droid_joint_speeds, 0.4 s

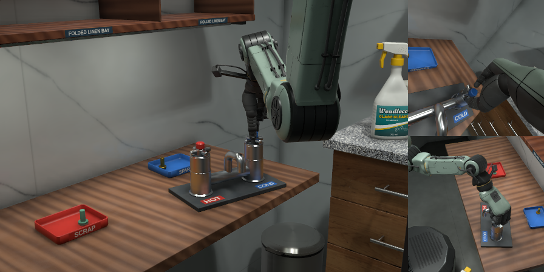R joints 52 7 101 -13 -74 21, 393 -446 152, 0 0 -100, 28 -96 0, 19, tips 19 29 149, 20 83 150, 8 52 89, -13 49 80. Torso joints 797. Camera -122 720 517, 48 -83 -29, -87 -49 -1

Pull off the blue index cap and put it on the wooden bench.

[0.00, 0.00, -0.02, 0.00, 0.02, 0.01, 0.86, 0.001, 0.007, 0.000, 0.000, -0.009, 0.000, 0.000, 0.000, 0.000, 0.000, 0.000, 0.000, 0.000]
